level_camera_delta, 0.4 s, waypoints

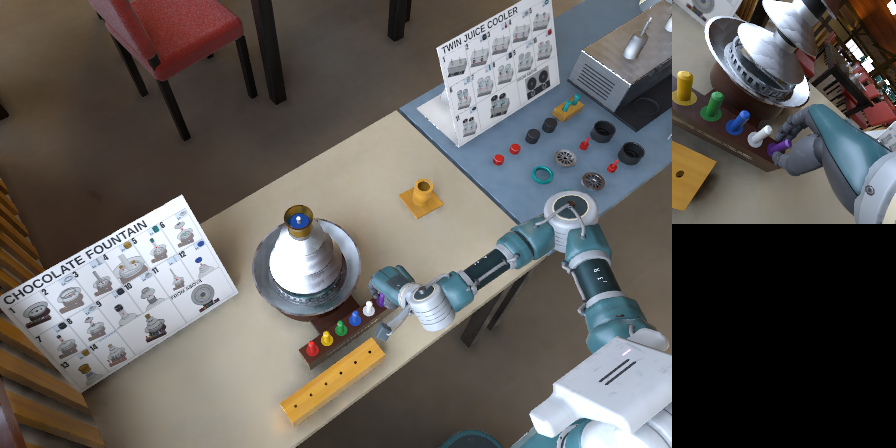R 74 1141 478, -5 99 11, -57 -12 81, 16, tips 15 30 124, 24 60 125, 6 62 125, -10 42 57, -22 41 51. Base. Camera 1222, -3 86 51, 100 3 0

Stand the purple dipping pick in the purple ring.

R500493500500500500503t500500500i500504500m500502500r500500506l501498508 B500500500
